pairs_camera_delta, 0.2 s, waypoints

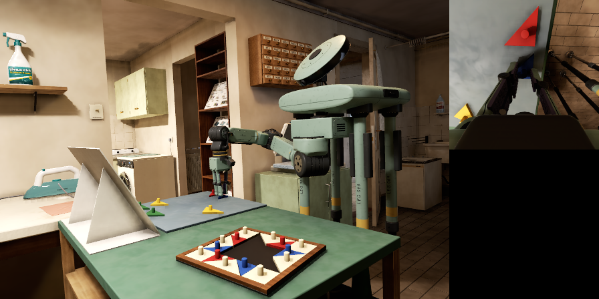R -11 179 1296, 5 100 6, 78 -8 62, 24. Base. Camera 294, -5 -100 -6

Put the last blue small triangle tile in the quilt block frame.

position x=+0 y=+0 z=+0 grip=-24 | base forward=+0 left=+0 turn_left=+0.0
